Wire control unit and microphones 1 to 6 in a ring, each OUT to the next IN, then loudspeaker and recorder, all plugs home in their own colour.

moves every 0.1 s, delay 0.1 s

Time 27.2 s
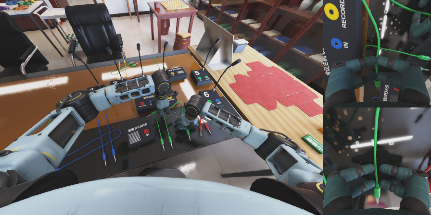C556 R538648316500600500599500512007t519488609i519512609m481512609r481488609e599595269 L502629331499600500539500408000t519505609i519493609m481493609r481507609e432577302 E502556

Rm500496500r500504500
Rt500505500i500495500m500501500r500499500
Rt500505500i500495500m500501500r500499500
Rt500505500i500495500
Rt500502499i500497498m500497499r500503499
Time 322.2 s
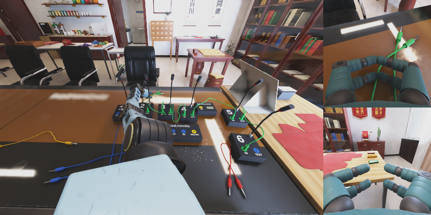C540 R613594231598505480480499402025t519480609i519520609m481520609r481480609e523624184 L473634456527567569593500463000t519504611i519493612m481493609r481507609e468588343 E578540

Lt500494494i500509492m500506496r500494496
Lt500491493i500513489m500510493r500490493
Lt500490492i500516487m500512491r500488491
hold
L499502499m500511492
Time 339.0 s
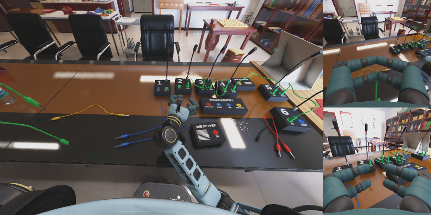C550 R532590339547504588588499453025t519480609i519520609m481520609r481480609e552620238 L403531303531534589594500467000t519503610i519494611m481494608r481506608e384583228 E504550

hold
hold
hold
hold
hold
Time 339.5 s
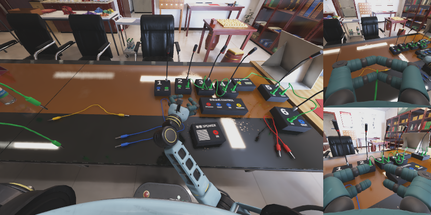C550 R532590339547504588588499453025t519480609i519520609m481520609r481480609e552620238 L403531303531534589594500467000t519503610i519494611m481494608r481506608e384583228 E504550

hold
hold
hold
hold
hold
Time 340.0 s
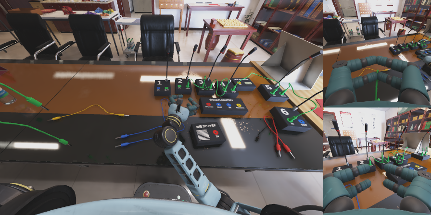C550 R532590339547504588588499453025t519480609i519520609m481520609r481480609e552620238 L403531303531534589594500467000t519503610i519494611m481494608r481506608e384583228 E504550

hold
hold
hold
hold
R504496504504496499500 L508500503503505499500
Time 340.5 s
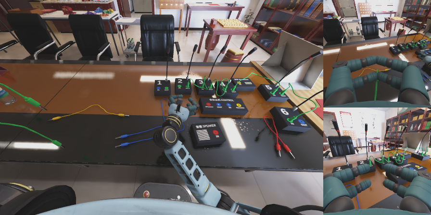C550 R532590339547504588588499453025t519480609i519520609m481520609r481480609e552620238 L403531303531534589594500467000t519503610i519494611m481494608r481506608e384583228 E504550

R508491509509492498500 L516501507505510498500
R513486515515487497500 L525503512508517496500
R517483520519483497500 L533504516511523495500
R518480522522478497500 L538505520513527493500
R518479522523475496500 L541505522514530491500
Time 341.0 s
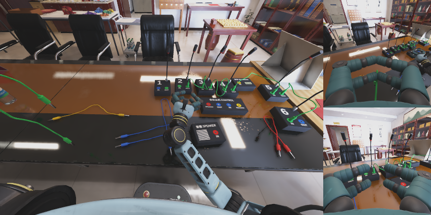C550 R535586344534489593594503466025t519480609i519520609m481520609r481480609e561620239 L412532307549525584586500450000t519503610i519494611m481494608r481506608e385586229 E504550

R516479519520471495500 L543505523513532489500
R513481515516468494500 L543506523512532488500
R511485510511465493500 L543506524511532486500
R509490504506464492500 L545507525510532486500
R508495499499464490500 L553509526507530490500e494492532
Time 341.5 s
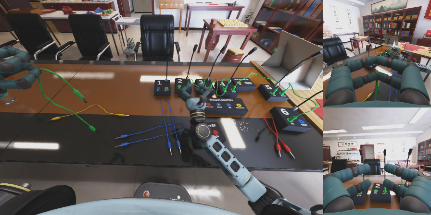C550 R539578351493465593600500507025t519480609i519520609m481520609r481480609e587615241 L429534316582502557557499418000t519503610i519494611m481494608r481506608e387591235 E504550

R507500495494465488500e560459497 L562511528503527495500e488481535
R509506491489468486500 L571513528500523501500e483467538
R511510488485471485500 L576516528498519506500e485461545
R514514485481474484500 L579518527497516510500e491461553
R517516483478478483500 L578519527497514512500e507476564
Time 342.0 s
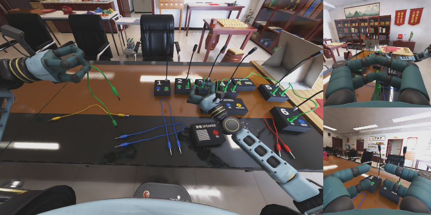C550 R541580348448480583586488550025t519480609i519520609m481520609r481480609e610599239 L455538326597498525525500403000t519503610i519494611m481494608r481506608e383584250 E504550

R522517481475482482500 L576522528497512514500e522489571
R527518479473486481500 L575525529498511516500
R533518478472491480500 L568535529497508521500
R538517476471495479500 L558545530497504526500
R543515474471499478500 L548554530497500530500
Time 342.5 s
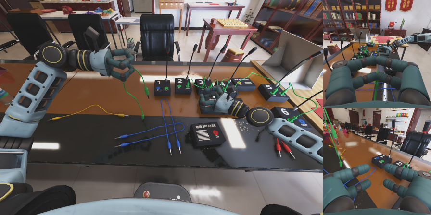C550 R549588340431522569569491572025t519480609i519520609m481520609r481480609e627570238 L484549337598518508508499400000t519503610i519494611m481494608r481506608e391578276 E504550

R546512473471503477500 L542558530498499531500
R548509473472506477500 L544557526498502530500
R549505473473508477500 L550553521499507529500
R548503474475510478500 L558546514500513527500
R544500475477510480500 L565541507501517524500
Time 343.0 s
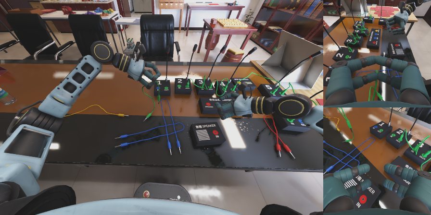C550 R568593329447565555571499570025t519480609i519520609m481520609r481480609e629551231 L503572348584554502503499400000t519503610i519494611m481494608r481506608e407574294 E504550

R537499478480509484500 L569536499502521520500
R530499482484507487500 L572533492502522516500
R521499488489505491500 L574530485503523511500
R513499492493503494500 L572529481502523507500
R506499495496502496500 L556538484502521504500
